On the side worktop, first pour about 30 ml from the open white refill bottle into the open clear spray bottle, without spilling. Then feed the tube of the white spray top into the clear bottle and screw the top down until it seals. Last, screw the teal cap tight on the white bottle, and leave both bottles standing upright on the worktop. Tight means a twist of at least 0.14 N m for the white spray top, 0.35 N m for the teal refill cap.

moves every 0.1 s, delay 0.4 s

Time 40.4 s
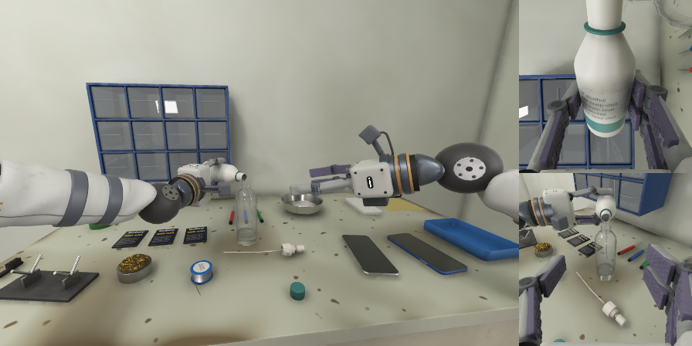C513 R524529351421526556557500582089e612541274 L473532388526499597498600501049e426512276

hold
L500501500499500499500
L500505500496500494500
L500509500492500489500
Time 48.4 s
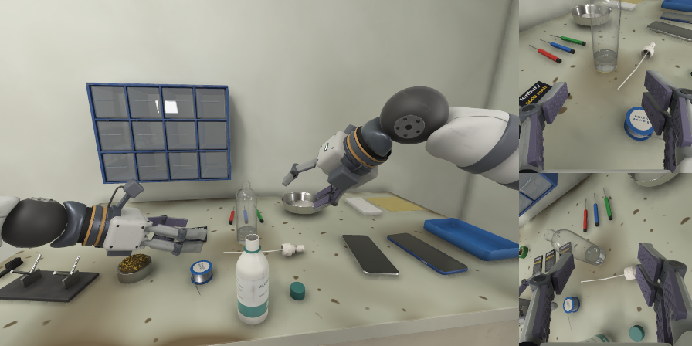C513 R524534355462566565583555494072e597524284 L462555351572538558563500422086e399510258

R500507502487513503500
R499508502487513504500
R499508502487512504500
R499508501487512504500
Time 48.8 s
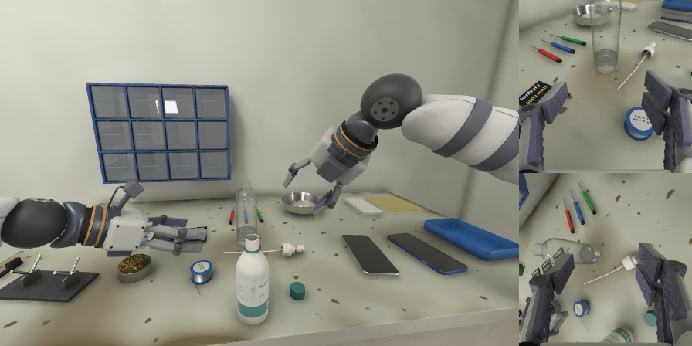C513 R524536356469576557576556467072e590521288 L462555351572537558563500422086e399510258

R500509502487513504500
R500509502487513504500
R499509502486513504500
R499508502487513503500
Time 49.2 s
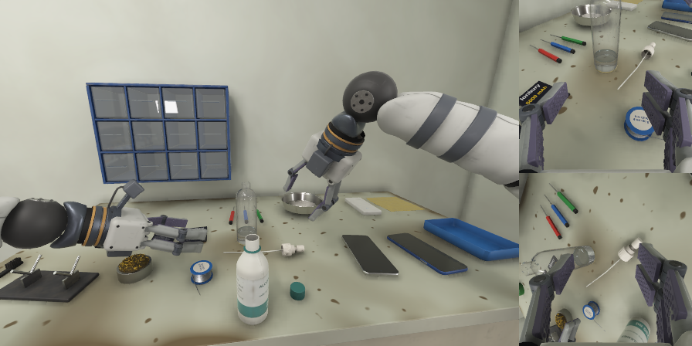C513 R524539357474585546564550442072e583520291 L462555351572537558563500422086e399510258

R499508502487513503500
R499509502487513504500
R499509502487513504500
R499509501487513504500
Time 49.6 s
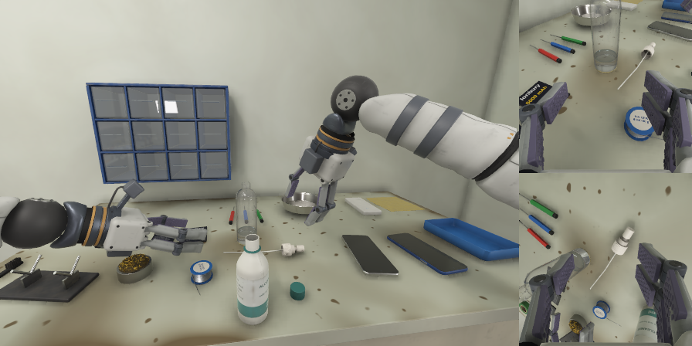C513 R523543358477592532548539422072e576519293 L462555351572537558563500422086e399510258

R499508501488512503500
R499507502489510503500
R500506502491509503500
R500505501494507502500
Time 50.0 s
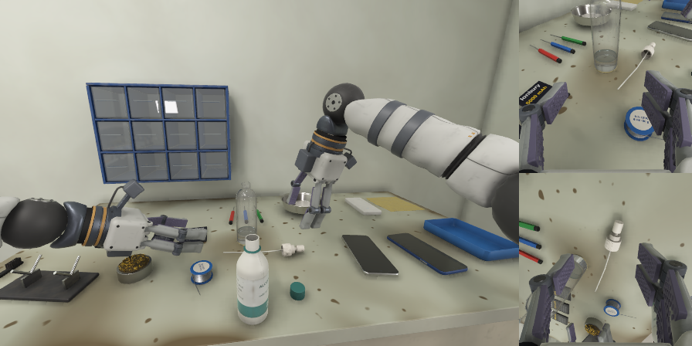C513 R523547358476596518529524408072e567520296 L462555351572537558563500422086e399510258

R500502501497503500500
hold
R499500500500500500500
R500500500
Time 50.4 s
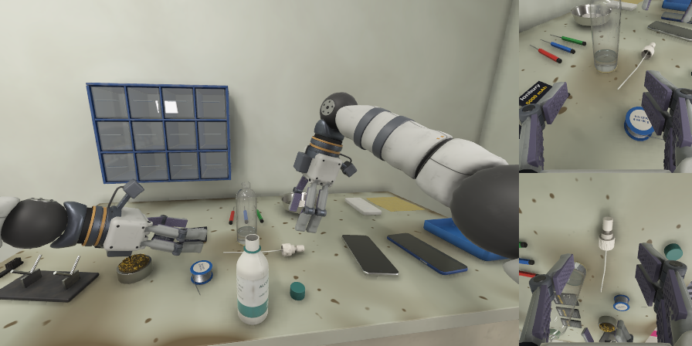C513 R523550359473596506514510402072e560520297 L462555351572537558563500422086e399510258

R500502500500500500466
R497511501
R493523501
R491532502
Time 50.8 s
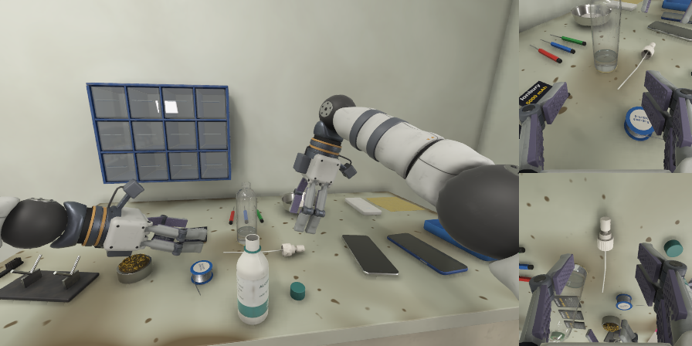C513 R523550359473596505513508401072e558520297 L462555351572537558563500422086e399510258

R491536502
R492531502
R494523501
R496512500
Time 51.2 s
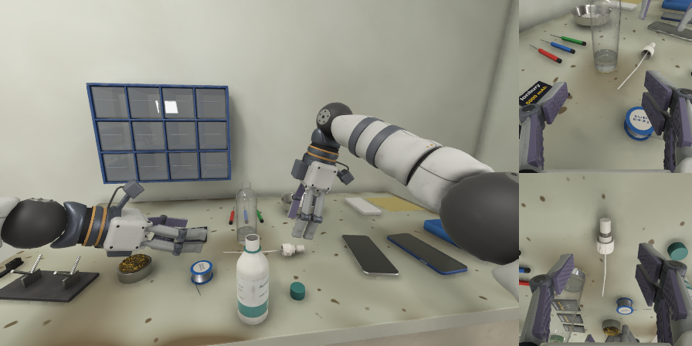C513 R521557359474596505513508401065e561525298 L462555351572537558563500422086e399510258

hold
R500500500
hold
R500500500500500500484
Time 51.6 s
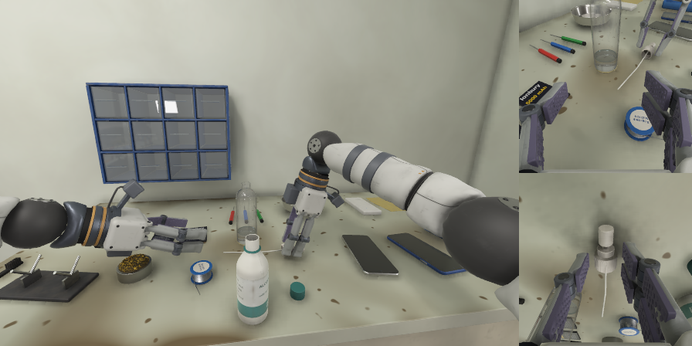C513 R517569360473596505513508401038e563530299 L462555351572537558563500422086e399510258

hold
hold
hold
hold
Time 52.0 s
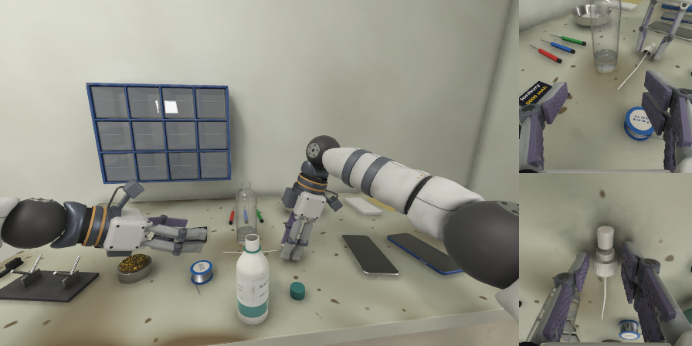C513 R517569360473596505513508401038e564530299 L462555351572537558563500422086e399510258

hold
R500498500501500500500
R500488501503500501493
R500475501505500501504
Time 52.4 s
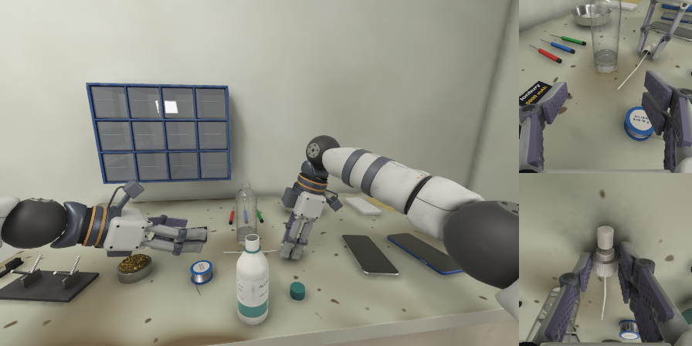C513 R517569360473596505513508401027e564530299 L462555351572537558563500422086e399510258

R500464501507499501500
R499458501510496500500
R498460502512493499500
R497467502513490497500
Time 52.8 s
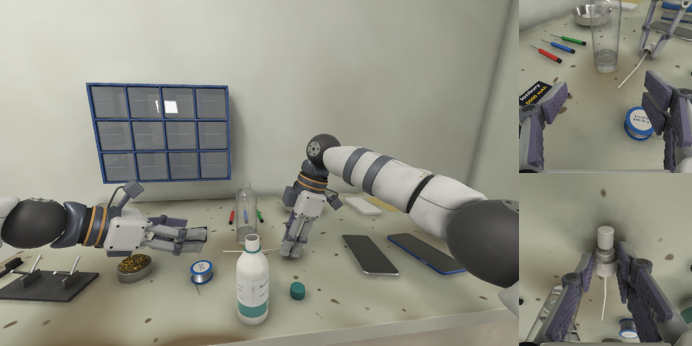C513 R517566360473596508513512401027e565528299 L462555351572537558563500422086e399510258

R496473503513489495500
R496476503512488494500
R496478503512488494500
R496478503512487494500
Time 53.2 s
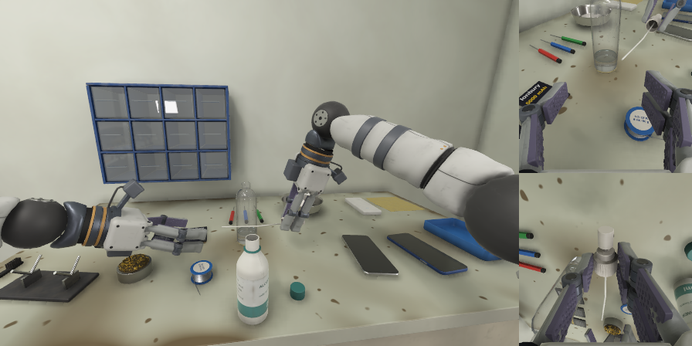C513 R517549361472594520520526406027e566520296 L462555351572537558563500422086e399510258

R496479503512487494500
R496478503513488494500
R496478503513488494500
R496478503512488494500
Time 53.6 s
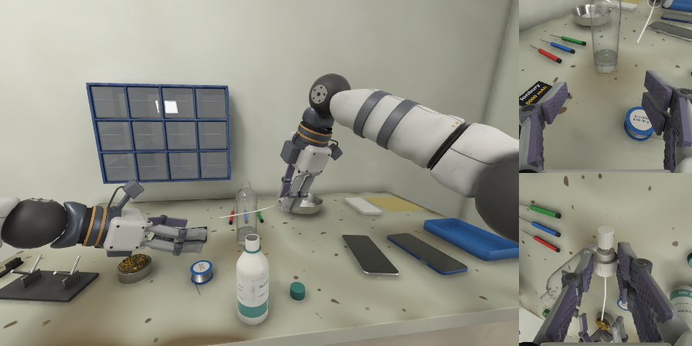C513 R515539362476591533539540417027e565515294 L462555351572537558563500422086e399510258

R496478503512488494500
R496478503512487494500
R496478503512487494500
R496478503513488494500
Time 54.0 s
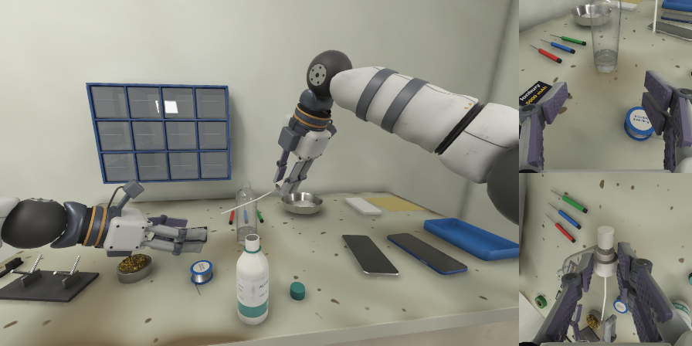C513 R513529363477586545558549435027e565511292 L462555351572537558563500422086e399510258

R496478503513488494500
R496480503512488494500
R495481503512488495500
R495482503513488495500
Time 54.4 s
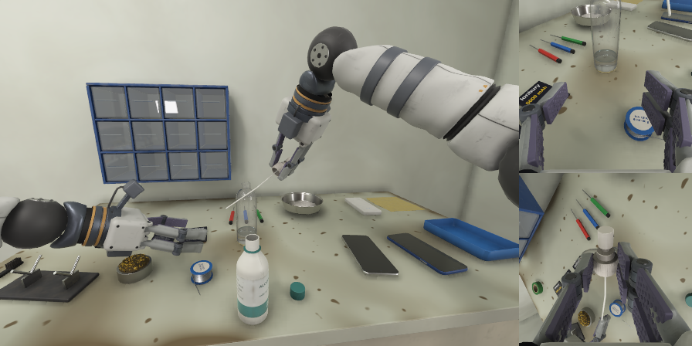C513 R512519365475579555573553457027e566508290 L462555351572537558563500422086e399510258

R495483503513487495500
R495485503513487495500
R494486504513488495500
R494487504513488495500
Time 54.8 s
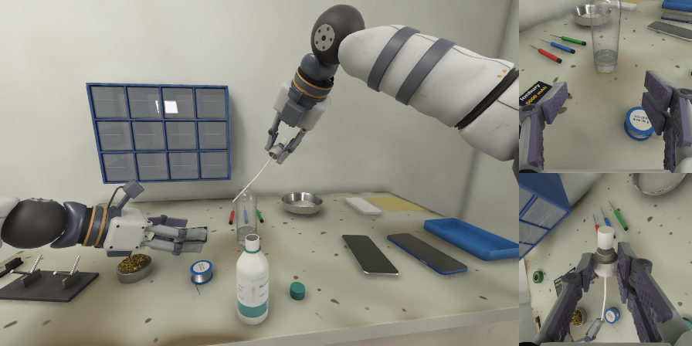C513 R510511366470571564583552481027e568507289 L462555351572537558563500422086e399510258

R494489504513488495500e507507503
R494490504513487496500 L501500501
R494489504513487496500 L508500507
R494490503512488495500 L517501513
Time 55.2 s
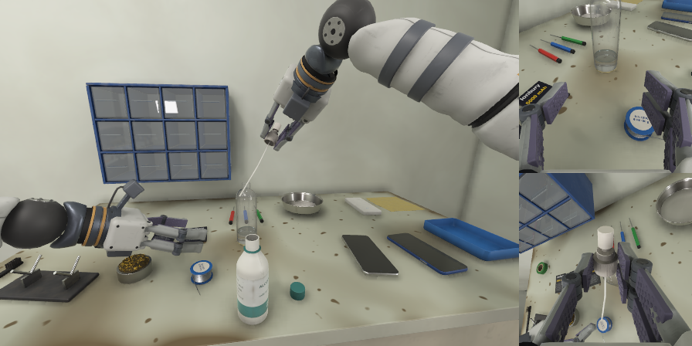C513 R507504367463560571588546507027e571507289 L462555351572537558563500422086e399510258

R494489503513488495500 L525500520
R494490504513488496500 L529501524
R494490504513488496500 L531503525
R494489503513487496500 L530504523
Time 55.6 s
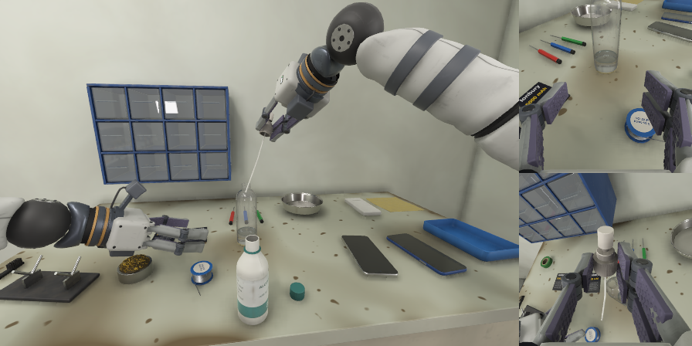C513 R505500369453549573588536532027e573510290 L465556353572537558563500422086e402510261

R493489503513487495500 L526505520
R493490503513488495500 L523507519
R492492504512489496500 L520508517
R491495505511490497500 L518508515
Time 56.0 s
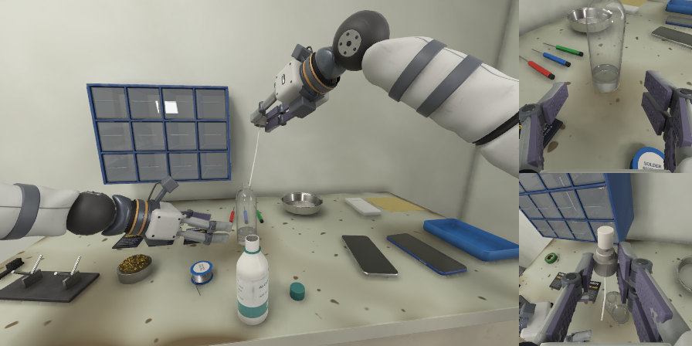C513 R502495370443539572582521553027e574513291 L477557363573538557562500422086e414513271

R487502507507493498500 L516507513
R485508508503497499500 L514506511
R490507505501499499500 L508504507
hold
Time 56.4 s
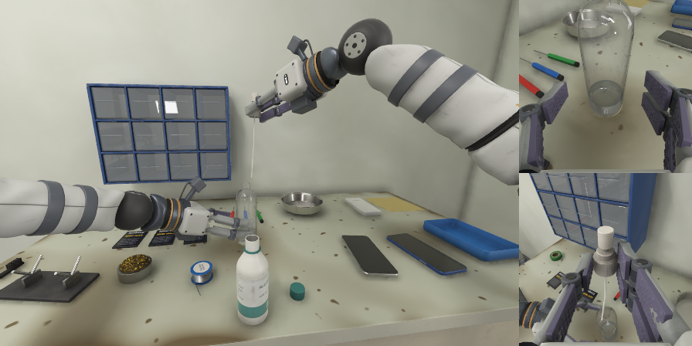C513 R499491372433530567572505570027e572515293 L487560371573538558562500422086e424517278

hold
hold
R500501501
hold
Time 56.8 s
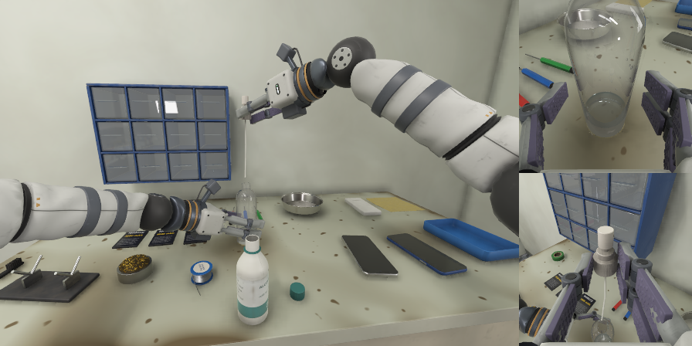C513 R494494374430528565568500573027e569517294 L492562374572538558562500422086e428520280

L500500500500500500460
L500500500500500500460
L500500500500500500460
L500500500500500500460
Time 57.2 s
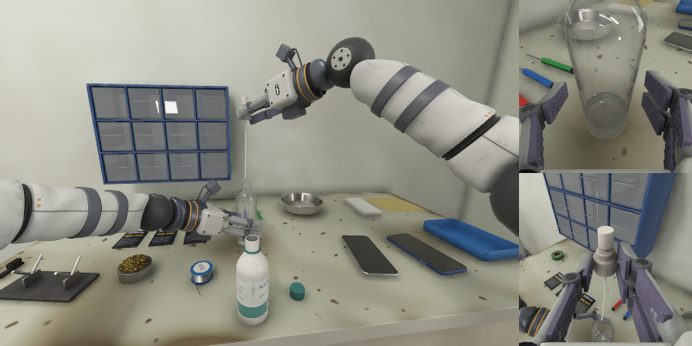C513 R494494375430528565568500573027e569517294 L491562375572537558563500422086e428520281

L500500500500500500476
hold
hold
L500500500500500500492
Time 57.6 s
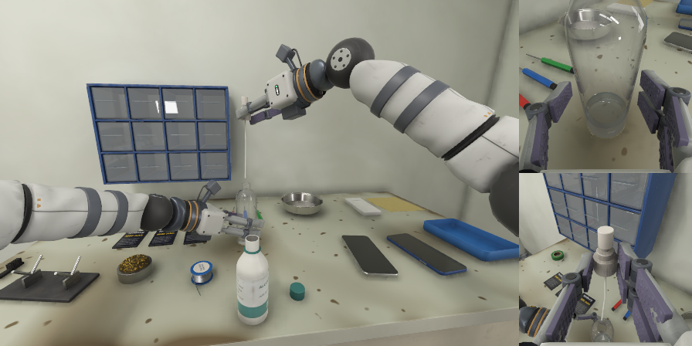C513 R494494375430528565568500573027e569517294 L491562375572537558563500422054e428520281

hold
hold
R500501500
R501507500
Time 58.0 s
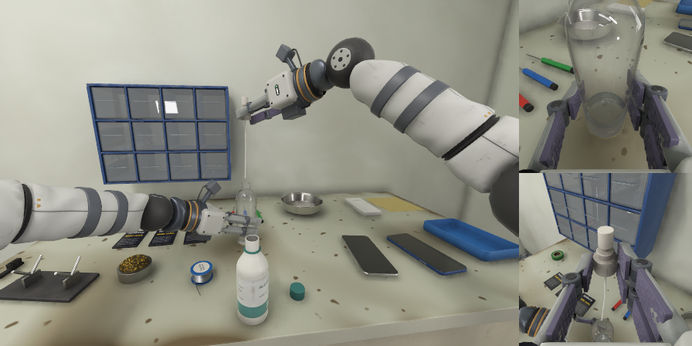C513 R494494375430528565568500573027e569517294 L491562375572537558563500422049e428520281

R502515500
R501522499
R500526499
R499532498
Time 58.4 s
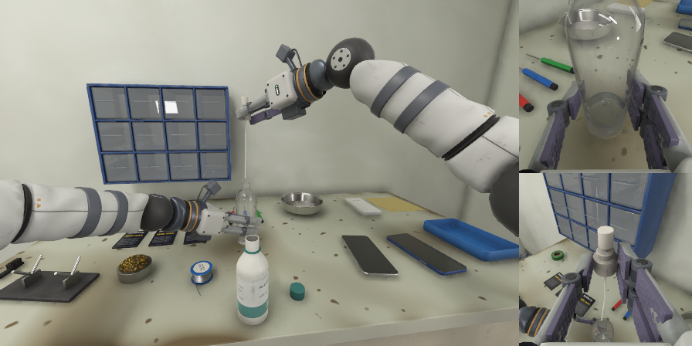C513 R494494374430528565568500573027e570517294 L491562375572537558563500422048e428520281

R498535497
R499536497
R499536497
R499532498
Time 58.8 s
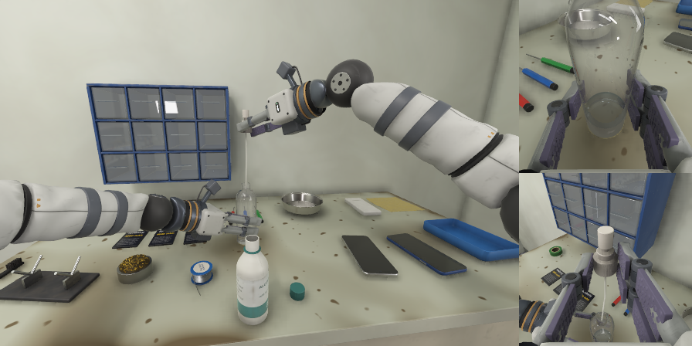C513 R494504374430528566569500573027e576524295 L491562375572537558563500422048e428520281

R500525499
R500514500
hold
R500500500
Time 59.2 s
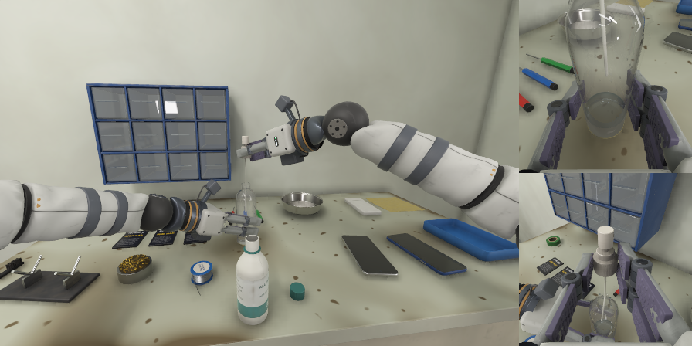C513 R494520373430528566568500573027e582531295 L491562375572537558563500422048e428520281

R500500500
R500501500
R500507499
R501513498
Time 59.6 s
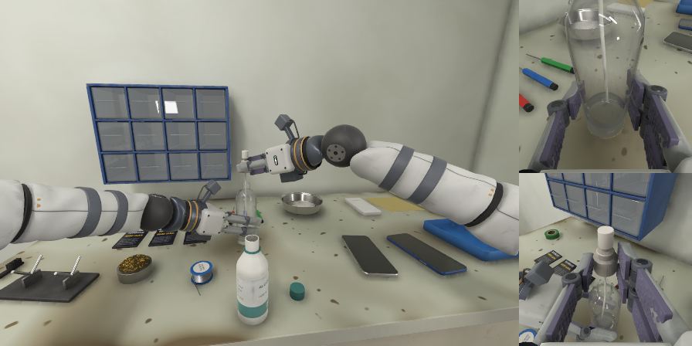C513 R494525373430528565568500573027e583533295 L491562375572537558563500422048e428520281

R501514499e504511500
R500512500
R500509500
R500507500
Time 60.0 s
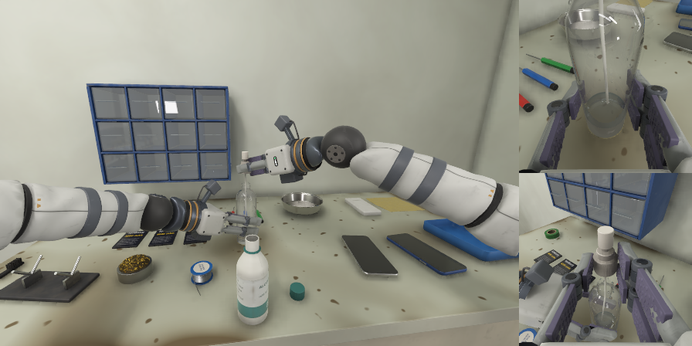C513 R494527373430528565568500573027e584534295 L492562375572537558563500422048e428520281

R500505500
R500505500
hold
hold
